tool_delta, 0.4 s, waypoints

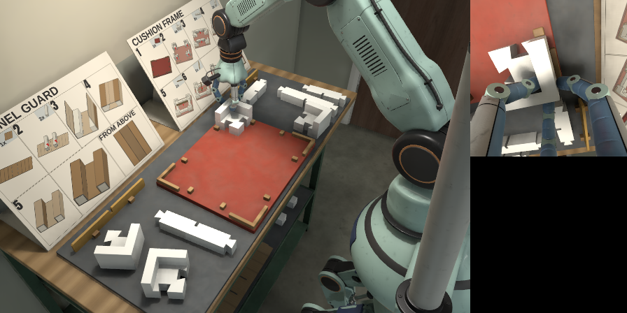R -23 704 950, -2 100 -1, -24 1 97, 24, tips 0 -20 147, 18 10 147, -18 10 146. Base. Camera 782, -1 70 71, 100 1 0

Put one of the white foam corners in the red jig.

R497499480500500502520t500489500i509505500m491505500 B500500500
